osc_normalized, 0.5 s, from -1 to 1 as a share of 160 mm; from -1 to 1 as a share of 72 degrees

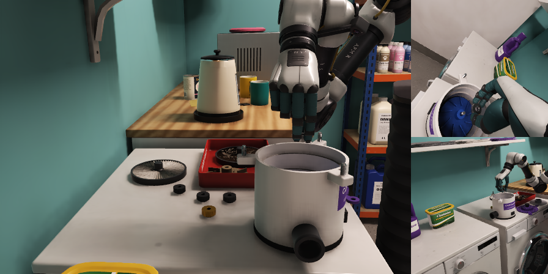R 478 -301 187, 0 0 -100, 98 20 0, 17, tips 15 29 124, 24 60 126, 6 61 125, -10 42 56, -22 42 50. Base. Camera 1071 -185 354, -86 -43 -28, -44 90 -3

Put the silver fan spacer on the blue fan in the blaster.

[0.013, 0.003, -0.128, 0.000, 0.000, 0.000, 0.97, 0.000, 0.000, 0.000, 0.000, 0.000, 0.000, 0.000, 0.000, 0.000, 0.000, 0.000, 0.000, 0.000, 0.000, 0.000, 0.000, 0.000, 0.000]
